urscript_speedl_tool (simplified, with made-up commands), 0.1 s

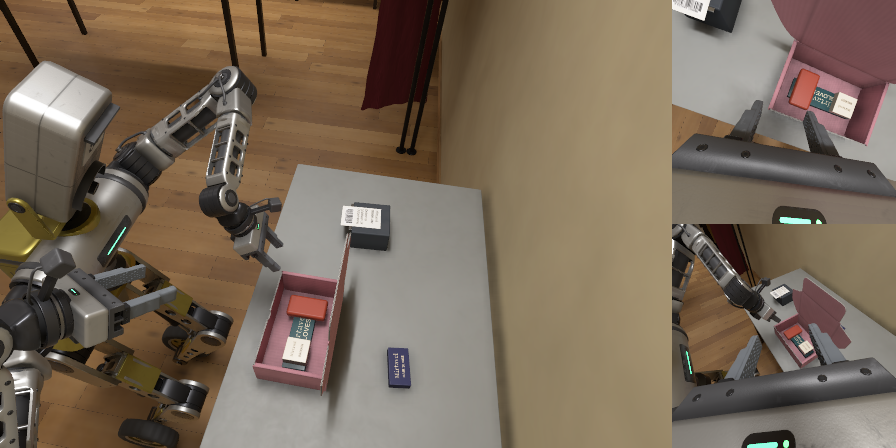R -255 530 320, 57 49 66, 80 -16 -58, 67. L -115 792 562, 48 88 -1, -1 0 -100, 58. Base. Camera 977, 3 77 64, 100 -3 0

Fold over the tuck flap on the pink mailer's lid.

right: speedl(in_tool([-0.053, 0.153, 0.158, 0.38, 0.00, -0.06]), a=5)
right: rq_move(118)
left: speedl(in_tool([0.112, -0.036, 0.004, -0.35, 0.03, 0.67]), a=5)
left: rq_move(127)
set_base([0.000, 0.000, 0.00])
